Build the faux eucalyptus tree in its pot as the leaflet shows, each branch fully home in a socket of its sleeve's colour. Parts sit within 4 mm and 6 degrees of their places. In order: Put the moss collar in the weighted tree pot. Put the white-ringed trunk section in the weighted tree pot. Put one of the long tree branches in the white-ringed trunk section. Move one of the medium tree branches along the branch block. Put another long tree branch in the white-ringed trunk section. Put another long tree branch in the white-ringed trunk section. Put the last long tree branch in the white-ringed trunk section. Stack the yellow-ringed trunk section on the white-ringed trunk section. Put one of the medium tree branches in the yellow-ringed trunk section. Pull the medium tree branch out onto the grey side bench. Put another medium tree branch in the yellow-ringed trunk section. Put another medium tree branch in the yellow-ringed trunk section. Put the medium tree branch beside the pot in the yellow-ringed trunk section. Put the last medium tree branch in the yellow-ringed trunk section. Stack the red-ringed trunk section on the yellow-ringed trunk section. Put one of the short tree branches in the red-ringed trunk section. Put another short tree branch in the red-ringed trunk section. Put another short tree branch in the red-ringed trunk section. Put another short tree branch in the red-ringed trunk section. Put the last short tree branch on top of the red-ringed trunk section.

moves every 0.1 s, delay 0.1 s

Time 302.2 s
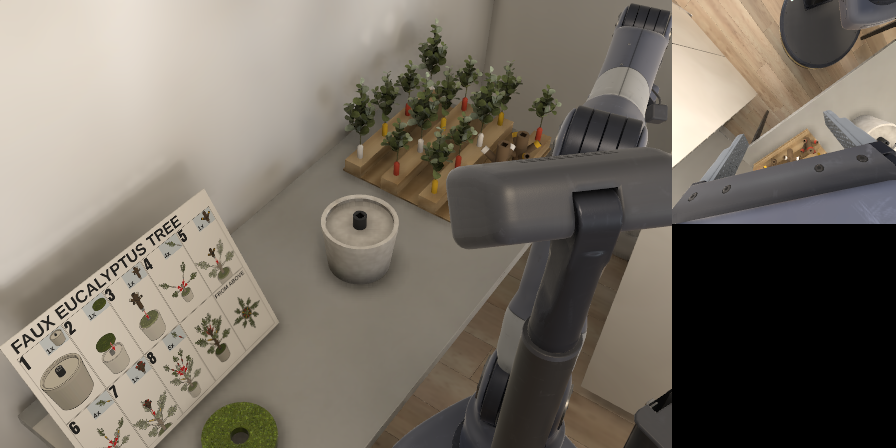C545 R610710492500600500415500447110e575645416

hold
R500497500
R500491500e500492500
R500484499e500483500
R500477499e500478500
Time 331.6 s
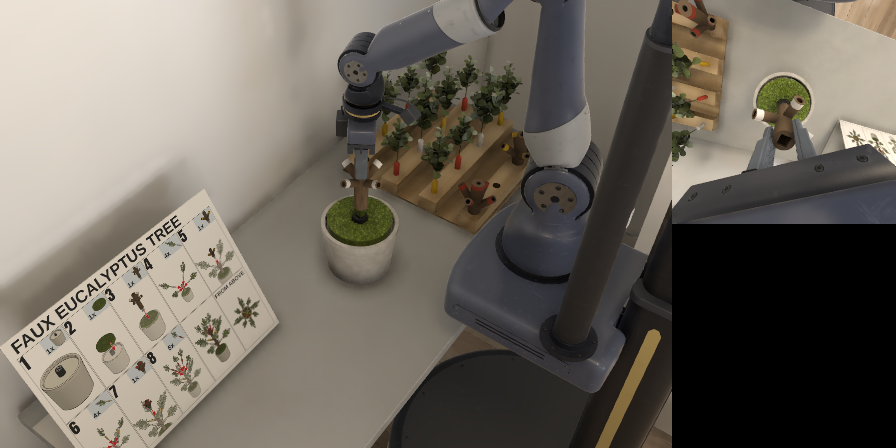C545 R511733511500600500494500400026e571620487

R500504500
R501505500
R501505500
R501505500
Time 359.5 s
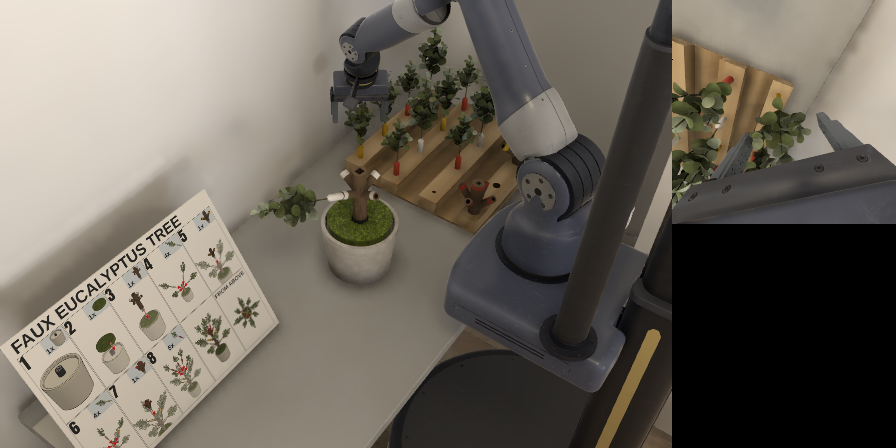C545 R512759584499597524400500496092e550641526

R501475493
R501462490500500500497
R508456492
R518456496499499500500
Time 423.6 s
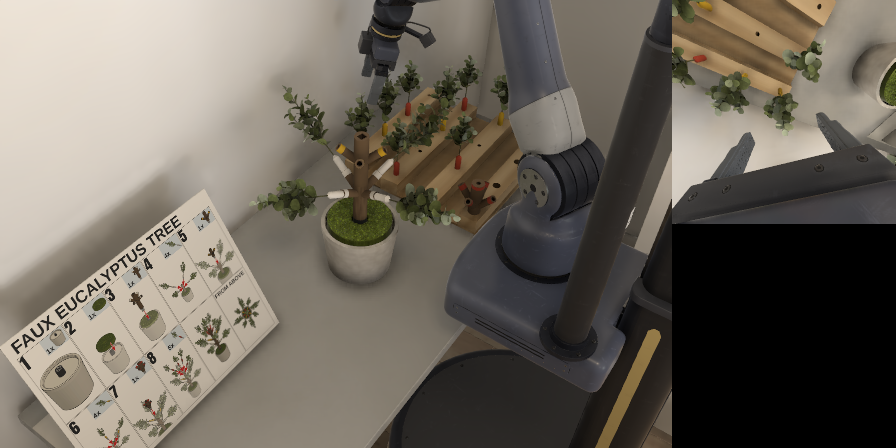C545 R516739582477597498509500400090e564633524

R493527499
R492535499
R492536499501500500500
R493531498
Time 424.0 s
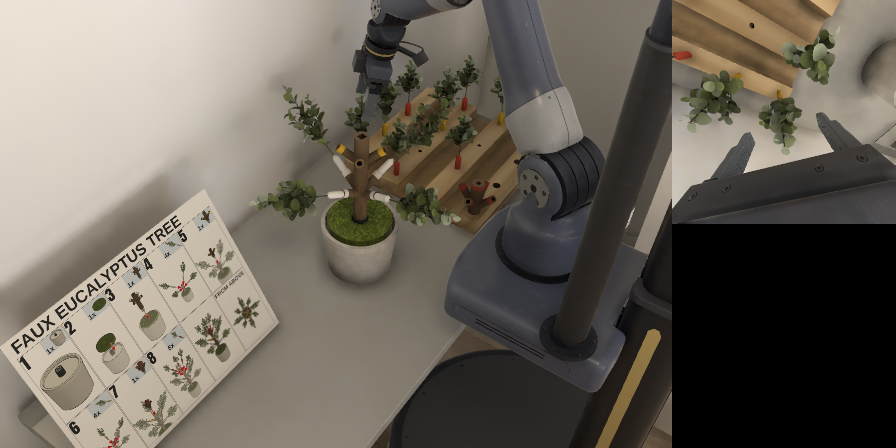C545 R513753582478597498509500400090e559639530

R495520498
R498509499500500500460
R500502500500500500460
R501500500501500500460
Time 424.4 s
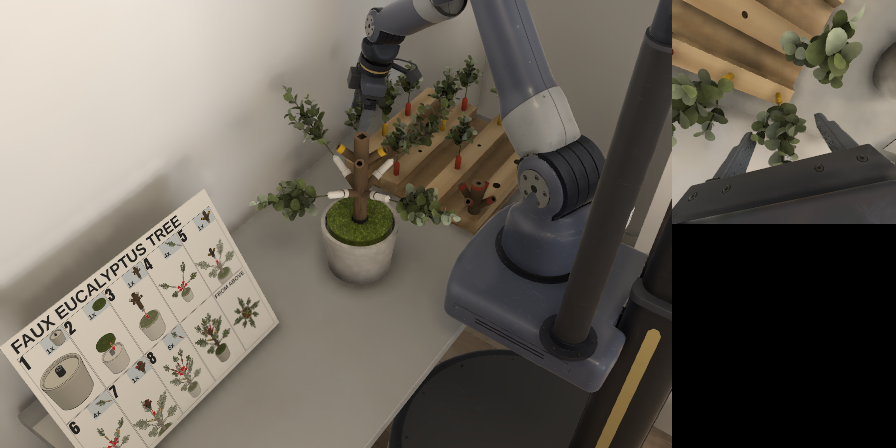C545 R511759582478597498509500400082e557642532

R501499500501500500460
R501499499500500500460
R500499500500500500490
R500499500500500501490
R501496499500500501490
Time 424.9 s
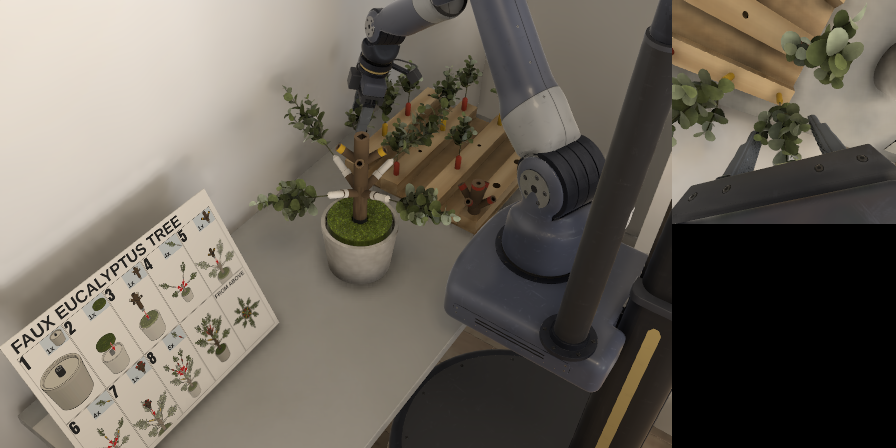C545 R511759582478597499509501400068e557642532

R501491499500500500500
R501483500
R500476499499501500500
R499469494494506500500
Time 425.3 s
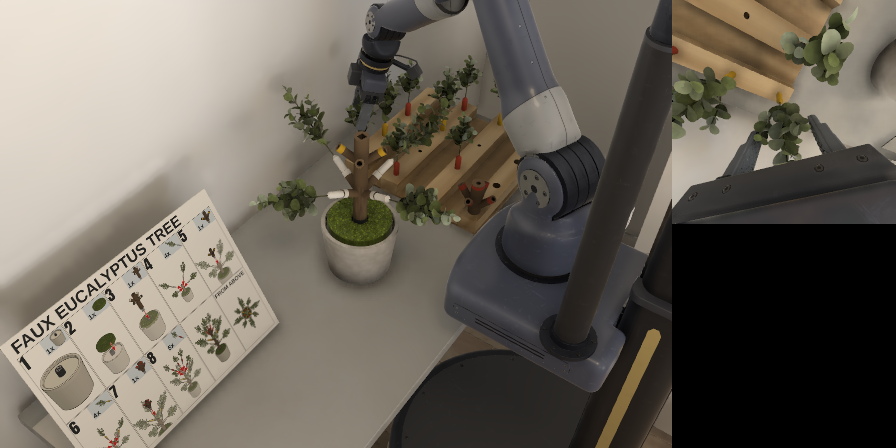C545 R511754582477597499509501400068e559639529

R498463488489513500500
R497454479481521499500
R496447471475527497500
R497442468473527494500
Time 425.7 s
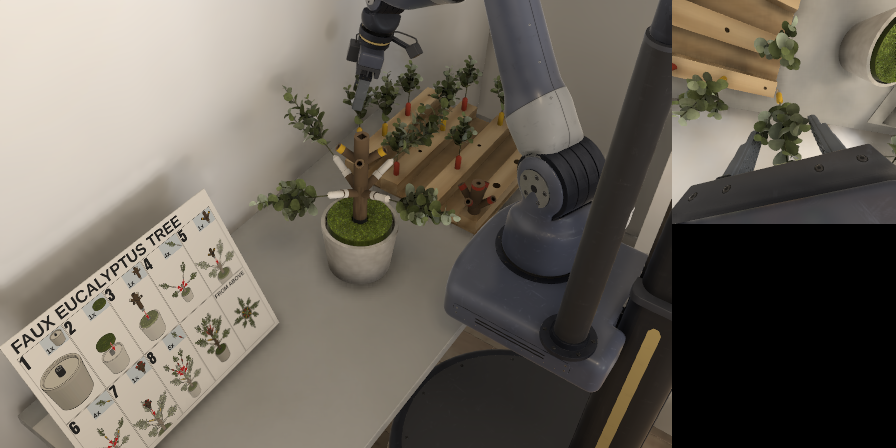C545 R510737575476596484485480403068e562634524

R500440467473525493500
R503443467474522491500
R504447468475520490500
R505456469476517488500
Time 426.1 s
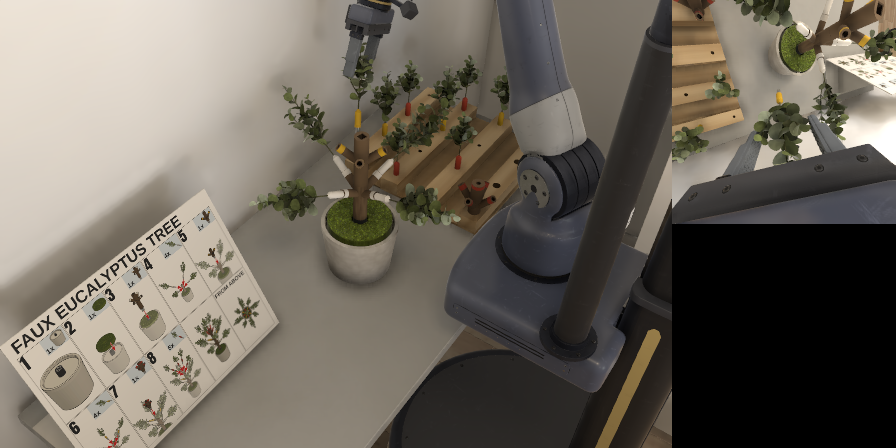C545 R510715563476589461453454425068e565631520

R505467472479514488500
R504478479483510490500
R503485485488507492500
R502492492493503495500
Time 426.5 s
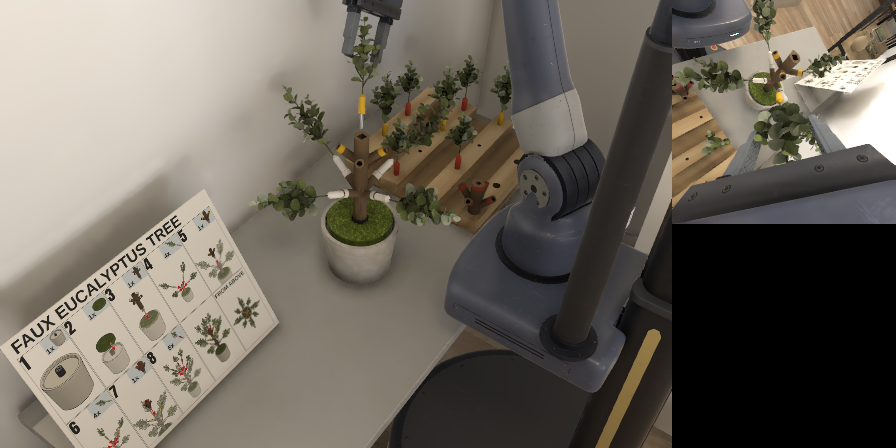C545 R512699551479576439429445456068e566629518

R502496496497501498500
hold
hold
hold
